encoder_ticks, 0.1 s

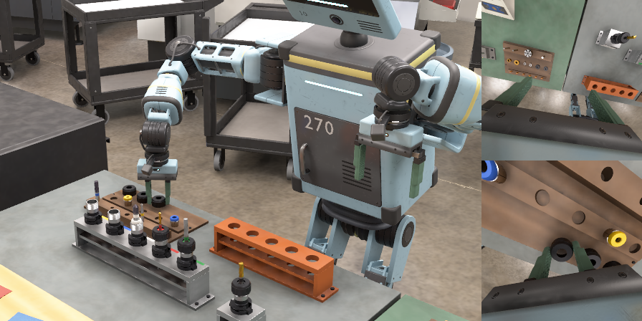R joints 102 88 -123 117 74 -62 -8, 293 -467 31, 0 0 -100, 64 -76 1, 41. L joints 130 55 -96 89 -73 108 -144, 457 357 401, -1 -1 -100, 0 -100 1, 110. Torso joints 504. Base. Camera 1644 998 1021, -70 -59 -40, -65 76 0
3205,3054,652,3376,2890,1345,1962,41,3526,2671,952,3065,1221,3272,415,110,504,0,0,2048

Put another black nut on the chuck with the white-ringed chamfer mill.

3232,3057,694,3399,2919,1279,1940,31,3525,2671,952,3063,1221,3272,413,110,504,0,0,2048
